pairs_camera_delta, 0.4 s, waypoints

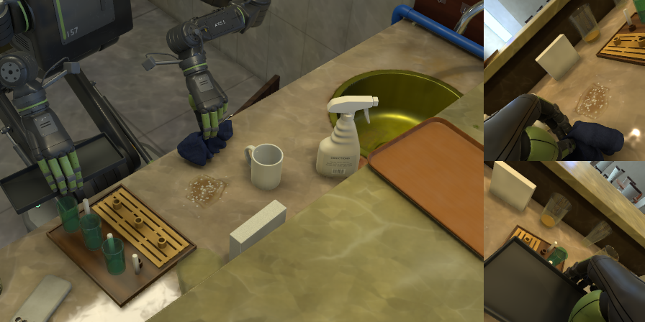R -360 17 1352, -3 70 72, 59 59 -55, 94, tips 15 -12 123, 21 98 126, 4 96 126, -13 97 122, -28 93 108. L -87 -73 1577, 5 78 62, -48 -53 70, 3, tips 17 -44 124, 23 -64 124, 8 -59 126, -10 -43 56, -22 -42 51. Base. Camera 1153, 2 -70 -71

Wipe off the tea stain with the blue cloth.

R: position x=+0 y=+0 z=+0 grip=-15 thumb thumb_x=-1 thumb_y=+13 thumb_z=+3 index index_x=+0 index_y=-3 index_z=+0 middle middle_x=+0 middle_y=-8 middle_z=+0 ring ring_x=+0 ring_y=-1 ring_z=+0 little little_x=+0 little_y=+0 little_z=+0 | L: position x=-15 y=+65 z=-2 rotation rx=-1.0 ry=+1.7 rz=+1.1 grip=-3 thumb thumb_x=+4 thumb_y=-37 thumb_z=-23 index index_x=-1 index_y=+12 index_z=-4 middle middle_x=-3 middle_y=+23 middle_z=-12 ring ring_x=-1 ring_y=+1 ring_z=+0 little little_x=+0 little_y=+0 little_z=+0 | base forward=+0 left=+0 turn_left=+0.0
